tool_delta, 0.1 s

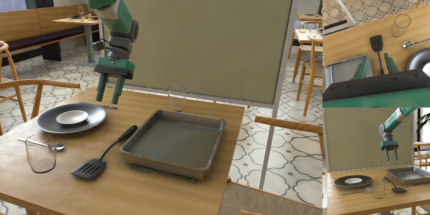R -163 311 761, -22 83 -51, -92 0 39, 45. Base. Camera 497, 0 41 91, 100 0 0

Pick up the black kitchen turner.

R498500503500500500500 B500500500
